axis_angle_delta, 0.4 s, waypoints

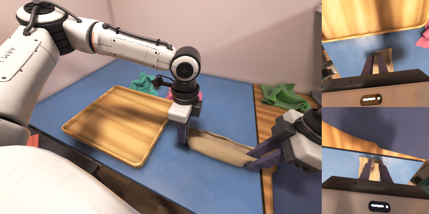R 440 -87 16, -3 24 -97, -99 -13 0, 28. L 410 122 15, 1 -9 -100, 99 12 0, 16. Base. Head 32 42. Camera 141 44 397, 63 39 -67, 53 -85 0

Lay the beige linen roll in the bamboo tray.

right position: 0.0 0.0 0.0; rotation: -0.05 0.01 -1.00 0.5; gripper: 2.2
left position: 0.0 0.1 -0.1; rotation: 0.98 0.19 0.06 0.4; gripper: 1.0
base: 0.0 0.0 0.0
head: 0.2 0.0
